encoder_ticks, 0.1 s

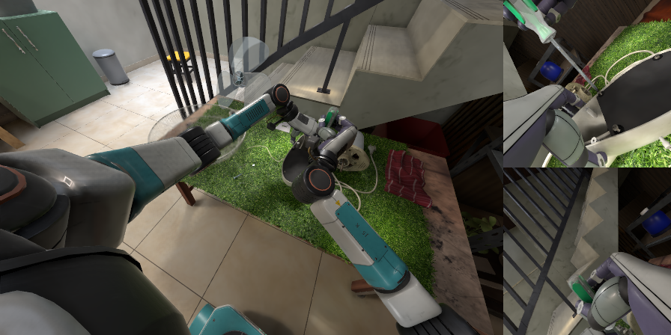R joints 48 12 -63 104 -54 -67 156, 631 81 273, 79 61 1, 60 -77 21, 8, tips 15 34 121, 21 60 122, 4 54 121, -12 56 118, -27 56 107. L joints 62 24 -33 61 81 -72 -75, 697 130 94, 20 -15 -97, -13 97 -18, 70, tips 15 -7 122, 21 -96 121, 4 -89 123, -13 -87 119, -28 -88 105. Torso joints 185. Camera 175 42 544, 53 35 -77, 55 -84 0
2595,2187,1326,3232,1435,1280,3818,8,15,34,121,21,60,122,4,54,121,-12,56,118,-27,56,107,2754,2322,1674,2742,2973,1232,1192,70,15,-7,122,21,-96,121,4,-89,123,-13,-87,119,-28,-88,105,185

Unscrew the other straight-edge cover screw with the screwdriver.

2578,2083,1334,3157,1339,1134,3815,0,14,62,107,20,46,118,5,47,117,-12,54,117,-27,56,108,2753,2322,1674,2742,2973,1233,1191,56,15,-21,121,21,-91,122,4,-81,123,-13,-86,119,-28,-88,105,185
